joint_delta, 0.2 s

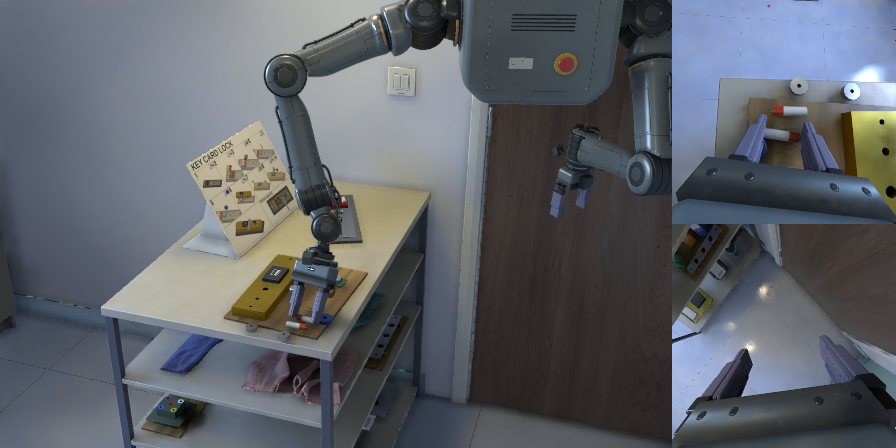R joints -34 6 -20 123 33 -82 127, 235 -176 107, 9 7 -99, 63 -78 1, 94. L joints -39 72 -67 94 -11 -34 65, -240 504 29, -47 21 -86, 42 91 0, 48. Torso joints 608. Base. Camera -1853 307 1040, 90 7 -43, 7 -100 -1

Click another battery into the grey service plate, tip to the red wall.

L500500500500500500500497 B500500500
